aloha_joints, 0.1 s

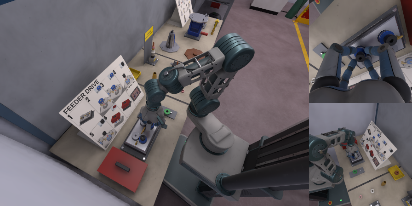R joints 22 -73 -7 132 0 54 28, 379 140 870, 0 1 -100, 92 38 0, 39, tips 0 -29 157, 29 0 157, 0 29 157, -29 0 157. Torso joints 491. Base. Camera 209 423 1529, 28 -50 -82, -81 -59 7
[0.387, -1.271, -0.115, 2.301, -0.004, 0.951, 0.495, 0.24, 0.000, -0.029, 0.157, 0.029, 0.000, 0.157, 0.000, 0.029, 0.157, -0.029, 0.000, 0.157, 0.491, 0.000, 0.000, 0.000]

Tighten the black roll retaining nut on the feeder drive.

[0.408, -1.295, -0.097, 2.285, -0.004, 0.955, 0.006, 0.25, 0.000, -0.029, 0.157, 0.030, 0.000, 0.157, 0.000, 0.030, 0.157, -0.029, 0.000, 0.157, 0.491, 0.000, 0.000, 0.000]
